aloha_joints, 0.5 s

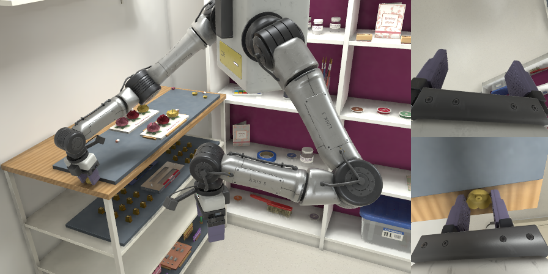R joints 50 6 -63 48 45 -94 -13, 569 -104 24, -19 -19 -96, -77 64 3, 36. L joints -22 44 1 133 42 -101 28, 266 363 112, 0 0 -100, 0 -100 0, 94. Torso joints 548. Base. Camera 462 1119 742, -22 -87 -45, -96 27 -4
[-0.377, 0.772, 0.024, 2.314, 0.733, -1.763, 0.487, 1.00, 0.880, 0.096, -1.094, 0.836, 0.782, -1.639, -0.235, 0.39, 0.548, 0.000, 0.000, 0.000]

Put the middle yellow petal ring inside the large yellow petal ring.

[-0.376, 0.772, 0.023, 2.313, 0.733, -1.763, 0.487, 1.00, 0.904, 0.107, -1.080, 0.894, 0.793, -1.703, -0.213, 0.37, 0.548, 0.000, 0.000, 0.000]
